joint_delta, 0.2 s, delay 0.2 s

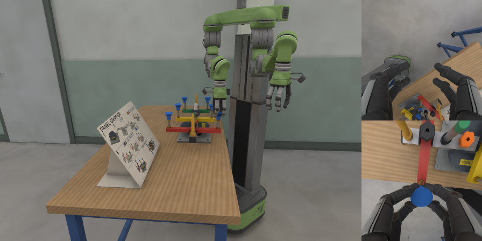R joints -50 28 41 39 129 136 -56, 437 226 201, 0 0 -100, -58 -81 0, 7, tips 19 -12 145, 18 11 144, -18 10 145, -18 -8 144. L joints 46 0 92 25 108 161 -110, 398 527 302, 0 -1 -100, 99 13 0, 50, tips 18 33 147, 18 -33 147, -18 -33 146, -18 33 147. Torso joints 838. Base. Camera 1284 1024 572, -56 -76 -33, -80 60 -2

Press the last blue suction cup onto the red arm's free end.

R500501480507515478515493t498507497i503488495m503490495r502503500 L500503497500500499501501t500500501m500500500r500499501 B500500500
